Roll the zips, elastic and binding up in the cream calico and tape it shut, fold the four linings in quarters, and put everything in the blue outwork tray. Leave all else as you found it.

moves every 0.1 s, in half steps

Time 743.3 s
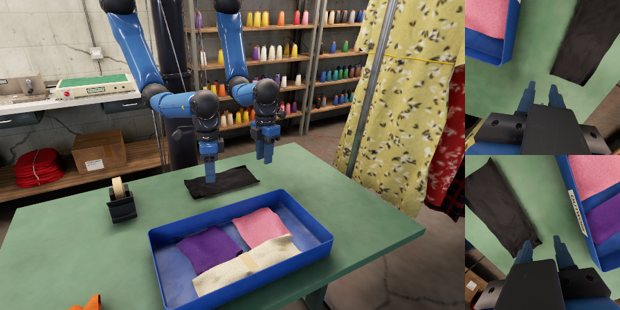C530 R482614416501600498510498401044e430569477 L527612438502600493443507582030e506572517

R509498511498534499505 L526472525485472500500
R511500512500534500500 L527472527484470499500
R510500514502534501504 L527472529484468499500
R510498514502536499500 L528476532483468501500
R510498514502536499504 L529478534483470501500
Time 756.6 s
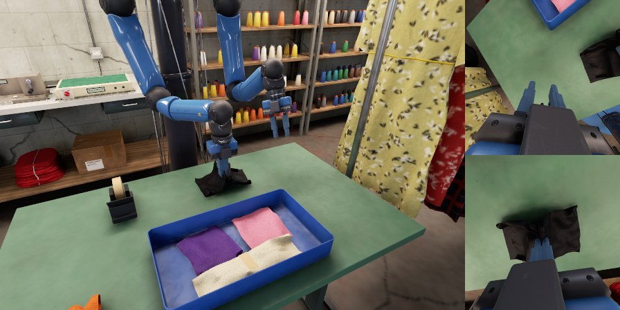C530 R491628440500600500408500460003e429575491 L543599457516593466408527529030e504582541

R500476500
R500486500
hold
hold
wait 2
R500490500
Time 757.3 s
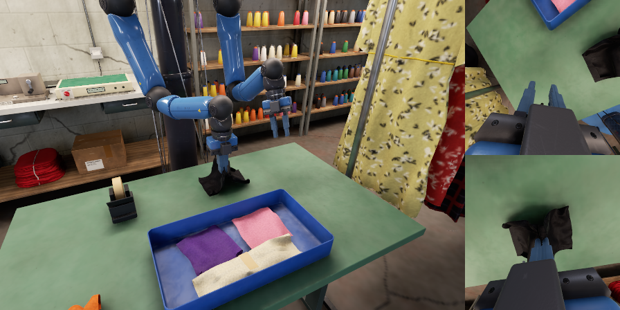C530 R491625440500600500408500460003e429575490 L543599457516593466408527529030e504582541

R500480500
R500476500
R500478500
R500478500
R500478500
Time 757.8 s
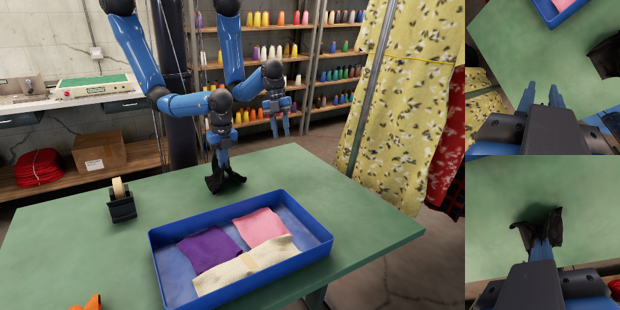C530 R491619440500600500408500460003e430574490 L543599457516593466408527529030e504582541

R500476500
R500476500
R501478498
R501478498
R501476498
